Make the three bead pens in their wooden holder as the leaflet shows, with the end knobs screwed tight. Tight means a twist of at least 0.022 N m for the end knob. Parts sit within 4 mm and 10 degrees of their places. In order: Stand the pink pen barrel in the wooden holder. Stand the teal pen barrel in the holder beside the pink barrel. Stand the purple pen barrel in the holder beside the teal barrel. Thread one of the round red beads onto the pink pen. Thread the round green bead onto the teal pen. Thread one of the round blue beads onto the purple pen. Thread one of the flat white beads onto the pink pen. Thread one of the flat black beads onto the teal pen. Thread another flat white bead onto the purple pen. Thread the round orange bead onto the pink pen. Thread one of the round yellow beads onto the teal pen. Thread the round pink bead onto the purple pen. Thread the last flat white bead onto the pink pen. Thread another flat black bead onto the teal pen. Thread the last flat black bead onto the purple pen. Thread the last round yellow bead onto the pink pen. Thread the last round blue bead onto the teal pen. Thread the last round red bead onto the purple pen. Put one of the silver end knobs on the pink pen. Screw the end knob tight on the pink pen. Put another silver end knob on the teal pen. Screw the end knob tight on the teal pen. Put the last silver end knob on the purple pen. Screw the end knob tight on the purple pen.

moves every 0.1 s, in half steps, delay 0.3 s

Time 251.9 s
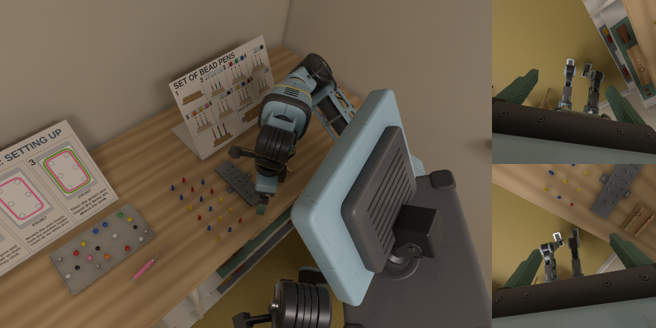C556 R526685348501600500510500600110e556644418 L530678267500600500510500599110e527641193

hold
E490500
E465500
E431499
E401499
E386499
E389499
E412499
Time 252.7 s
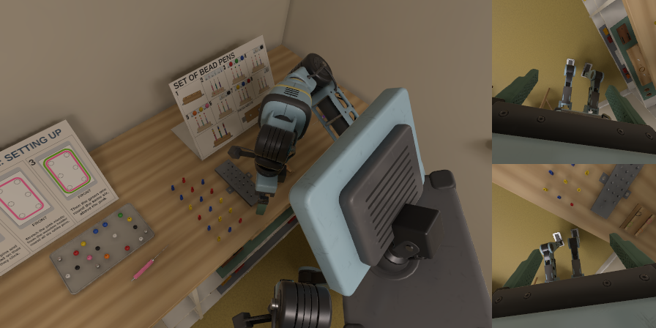C556 R526685348501600500510500600110e556644418 L530678267500600500510500599110e527641193

E446499
hold
hold
hold
hold
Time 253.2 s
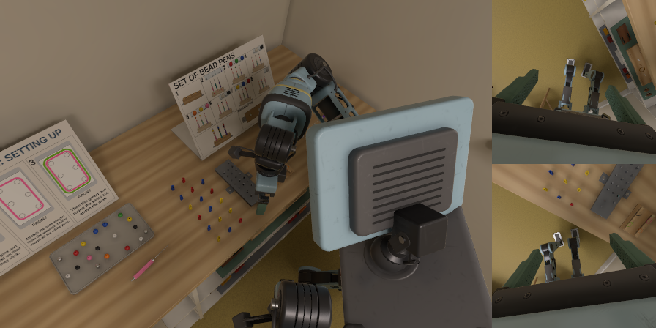C556 R526685348501600500510500600110e556644418 L530678267500600500510500599110e527641193

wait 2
R484508491494512498496
R468518482489526495491
R458522480487532494500
R455524477485532494495
R455524477485534496500
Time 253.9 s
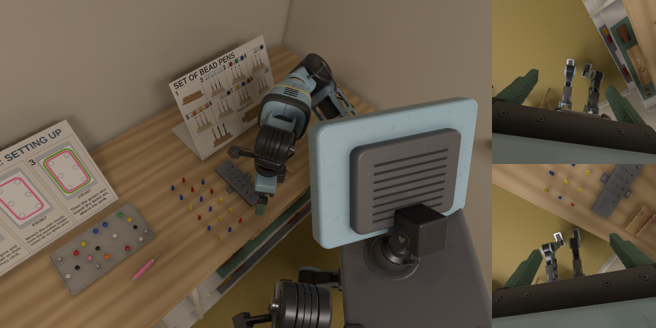C556 R525686347501600498513501599108e556644417 L530678267500600500510500599110e527641193

R455524477485534496495
R455522477485534496500e486512492
R453522476485534494496e484510489
R452522478485534494500e486514492
R454524479485534496495e486516492
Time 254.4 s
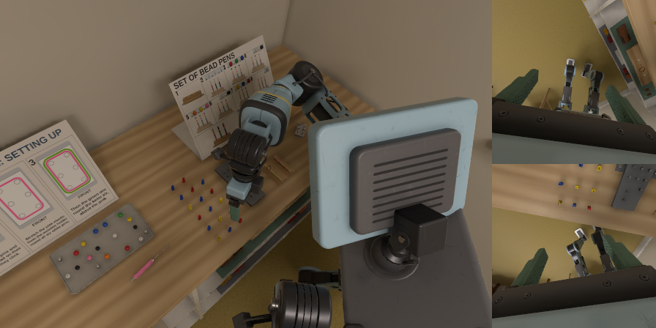C556 R511693340504598483547513587091e549650414 L530678267500600500510500599110e527641193

R455522477485534496500
R453522476485534496495
R452522478485534496500
R452522478485534496495
R452522478485534496500
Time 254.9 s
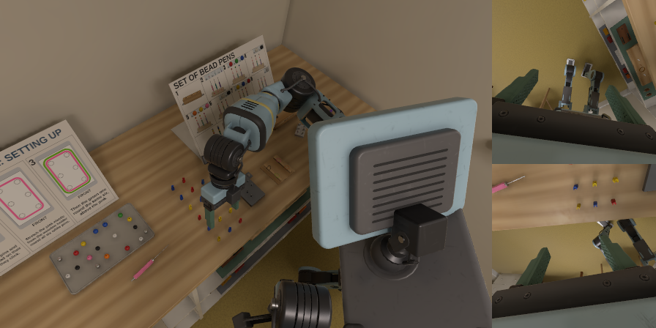C556 R500699334502595469571520568082e546653412 L530678267500600500510500599110e527641193

R450522477485534494495
R450522477485534494500
R452522478485534496495e487514488
R452522480485536496500e489510488
R450522477485536496496
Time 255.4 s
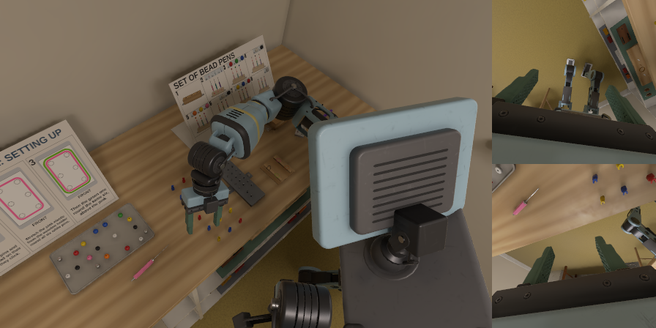C556 R487705328495590457590523538067e541658409 L530678267500600500510500599110e527641193

R450524479485534496500
R452522480485534496495
R452520480485534494500
R452520480485534494495
R450522479485534496500
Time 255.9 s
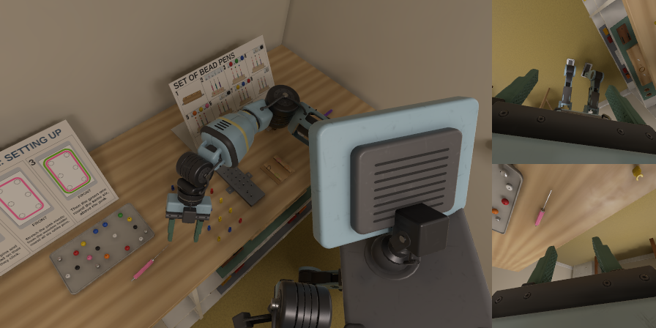C556 R472712321483583447598520500053e536663404 L530678267500600500510500599110e527641193

R449522481485534496495
R449522481487534496500
R452524480487534496495
R454526480485534496500e487504473
R454526485485534496497
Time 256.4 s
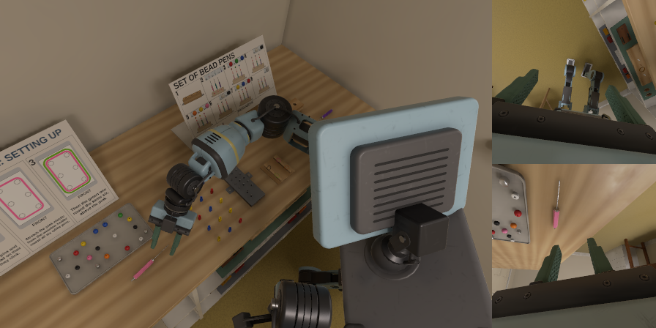C556 R459717316471577443594513469043e533667399 L530678267500600500510500599110e527641193

R463528490487530496500
R475528493490524497500
R489518495494514498500
R496506499
hold
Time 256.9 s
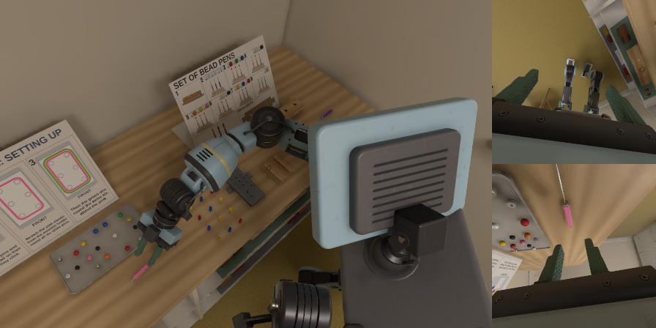C556 R447725311456571445579501439035e528670390 L530678267500600500510500599110e527641193

hold
R502518501500500500495
R501536502500500500491
R501550502
R501550502
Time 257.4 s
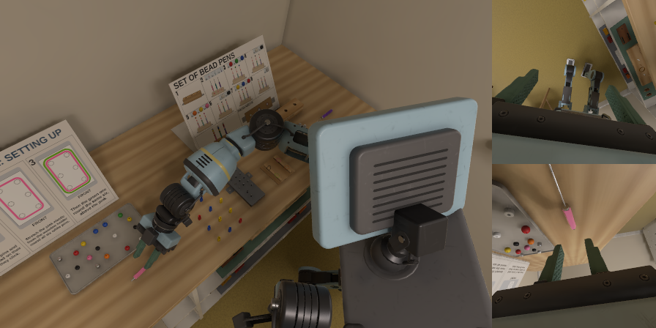C556 R446727311454570445577500436035e528671390 L530678267500600500510500599110e527641193

R502542501
R500528500
R500514500
hold
hold
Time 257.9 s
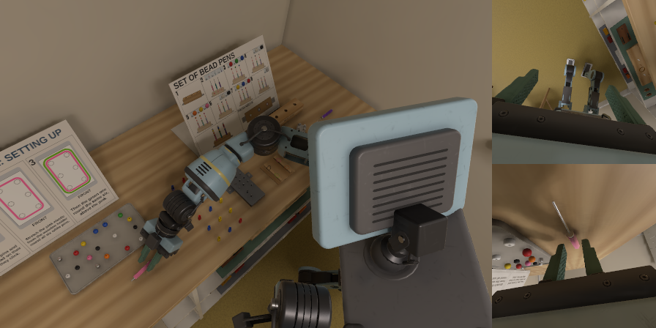C556 R446738311454570445577500436026e528677389 L530678267500600500510500599110e527641193

R499502502500500500474
hold
hold
hold
hold
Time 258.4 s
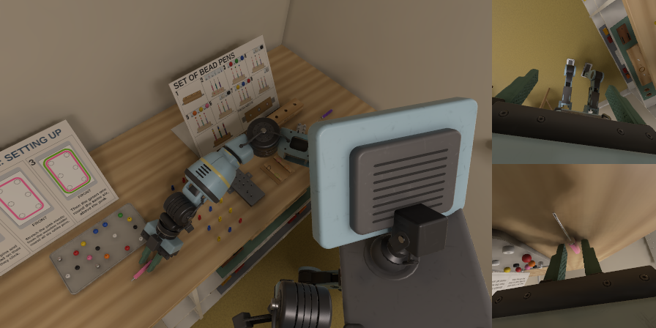C556 R446740311455570445577500436018e528678389 L530678267500600500510500599110e527641193

hold
R500480500502500499500
R505458506504498499500
R523450529511494497500
R546460557521490493500
R559468577525488493500e532446555
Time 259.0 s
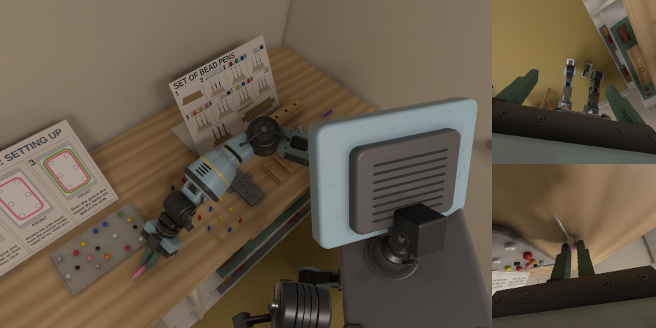C556 R446737311455571446577500436011e528677389 L530678267500600500510500599110e527641193

R565478585527488493500e537448559
R566484588527488493500e542456556
R566486588527486491500
R566484588529486492500
R566486588529488492500
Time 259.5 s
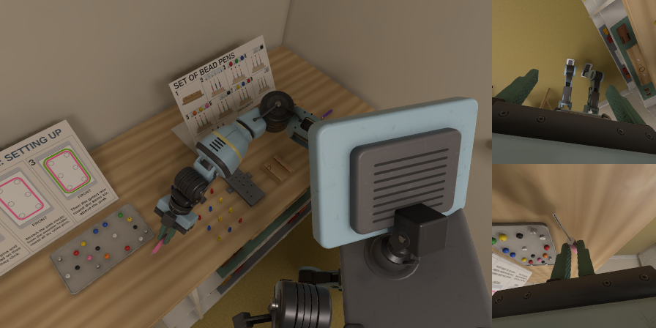C556 R462728332463584460583510445011e537661404 L530678267500600500510500599110e527641193

R566484588527488491500
R566484590527486491500e552474542
R566484590527486491500
R566484588527488491500e554496543
R566484590527488491500e554508543
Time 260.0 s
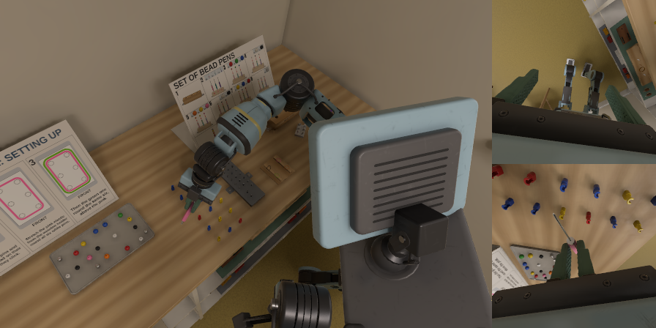C556 R477724354472593477589516458011e548655415 L530678267500600500510500599110e527641193

R564482589529488494500e556520543
R564482589529488494500
R565482592527488491500e562522539
R565480592527488491500
R566482590529488492500
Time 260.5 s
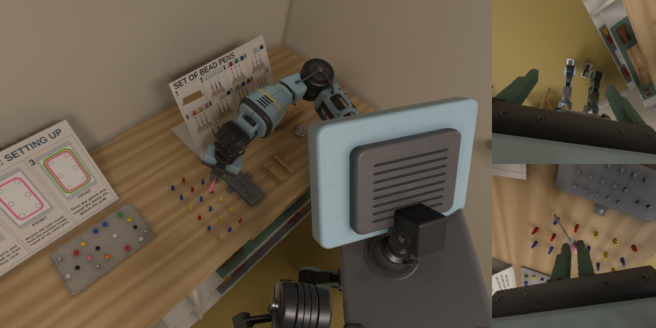C556 R497719380480598502595520475011e567656429 L530678267500600500510500599110e527641193

R564482589529486492500e565530529
R563482591529486492500e566532525
R565482592529488492500
R563482591527488493500
R563486591527488493500
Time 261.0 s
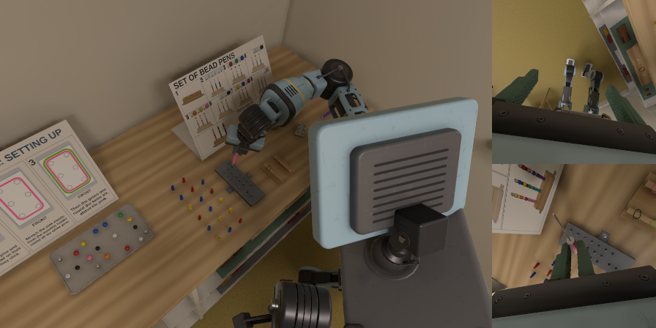C556 R512714402484596522598518491011e581661436 L530679267500600500510500599110e527641193

R565488592529488492500
R566492590529488492500
R563494591529488492500
R563496591529488494500
R564496589527488493500
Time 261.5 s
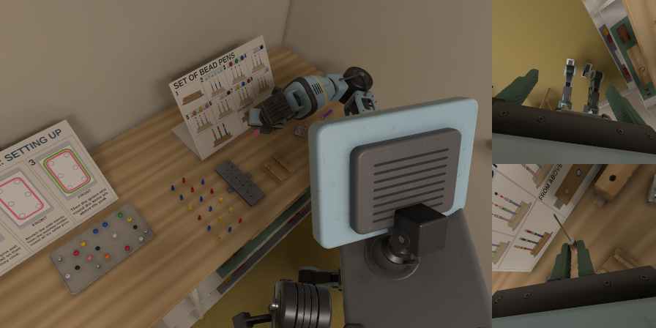C556 R529709427486588545599513507011e602671441 L530678267500600500510500599110e527641193

R560500582525490493500
R550502573524492495500
R537510552518494497500
R524514532511494497500
R510512515507496498500
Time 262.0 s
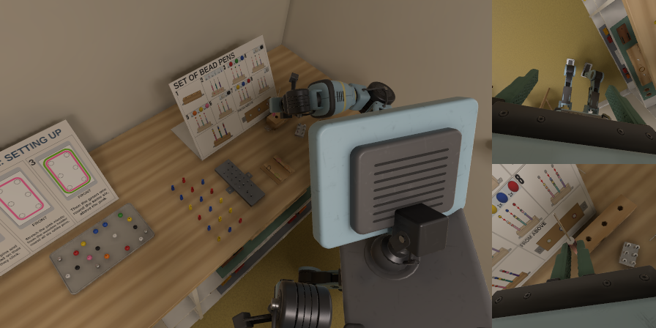C556 R546709451485576564598503520011e625682438 L530678267500600500510500599110e527641193

hold
hold
hold
R498514499
R496528499
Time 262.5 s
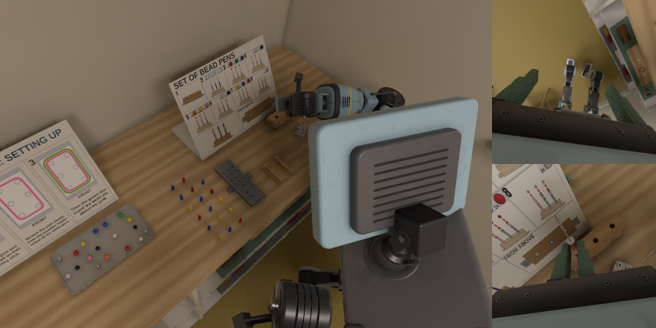C556 R550711457484571569597500523011e634685435 L530678267500600500510500599110e527641193

R498534499500498500500
R498536499
R500534500
R500530500
R500518500
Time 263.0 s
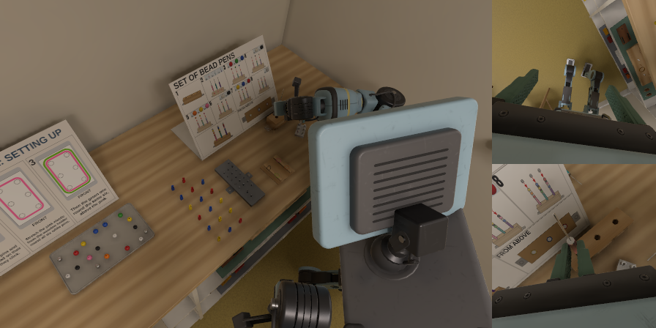C556 R550717457483571569597500524011e634684435 L530678267500600500510500599110e527641193

hold
hold
R500508500
R500516500
R500518500
R500516500e498504499
